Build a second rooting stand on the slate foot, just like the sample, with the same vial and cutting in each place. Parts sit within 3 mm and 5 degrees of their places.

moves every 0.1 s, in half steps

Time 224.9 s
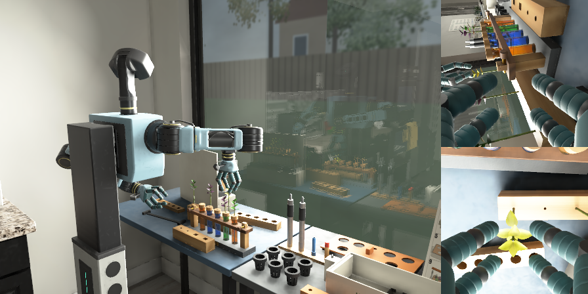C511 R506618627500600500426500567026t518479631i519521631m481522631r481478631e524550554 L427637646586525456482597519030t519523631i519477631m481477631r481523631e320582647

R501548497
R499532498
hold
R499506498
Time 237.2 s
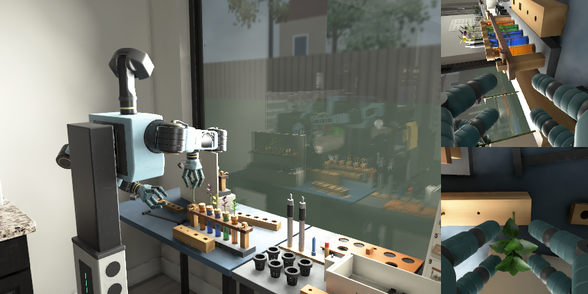C511 R463624667500600500426500567024t519480631i519520631m481521631r481480631e492558596 L427637646586524456482597519030t519523631i519477631m481477631r481523631e320581647

Rt500505500i500494500m500496500r500504500
Rt500505500i500494500m500495500r500506500
Rt500505500i500494500m500494500r500506500
Rt500505500i500494500r500505500
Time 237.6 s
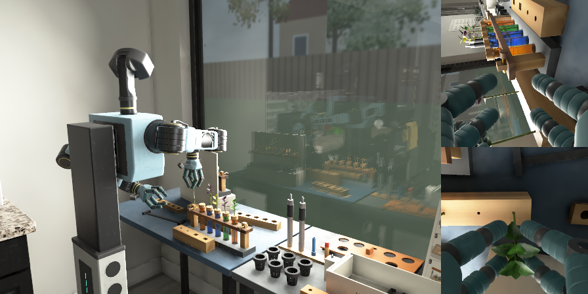C511 R463624666500600500426500567009t519487631i519512632m481514631r481486631e492558596 L427637646586524456482597519030t519523631i519477631m481477631r481523631e320581647

Rt500505500i500494500m500495500r500501500
Rt500502500i500497499m500497499r500504499
Rt500504497i500492496m500492496r500509496
Rt500507496i500488494m500488494r500514494
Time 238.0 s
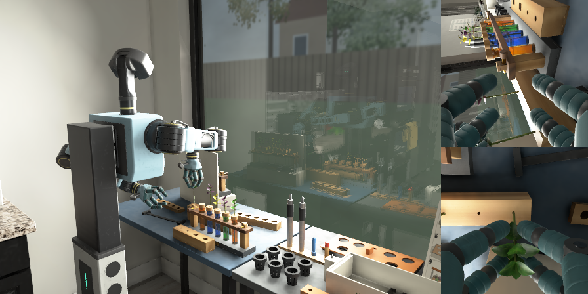C511 R463624666500600500426500567004t519489631i519510631m481512631r481487631e492558596 L427637646586524456482597519030t519523631i519477631m481477631r481523631e320581647

Rt500505497i500491496m500491496r500511496
hold
Rr500510496
Ri500492496m500491497
Rr500511496
Ri500491496m500491496
Rm500490496r500511495
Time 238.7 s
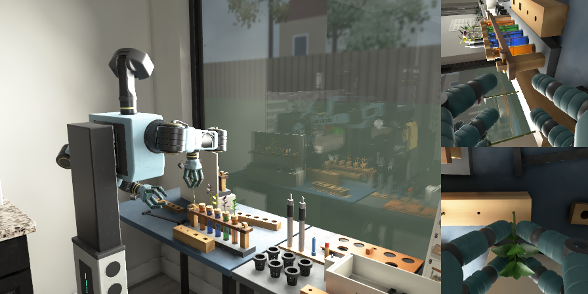C511 R463624666500600500426500567003t519489630i519509631m481512631r481488631e492558596 L427637646586524456482597519030t519523631i519477631m481477631r481523631e320581647

R501478497t499505498
R501442497r500512495
R501406497
R501384497t500505498i500491496m500491496
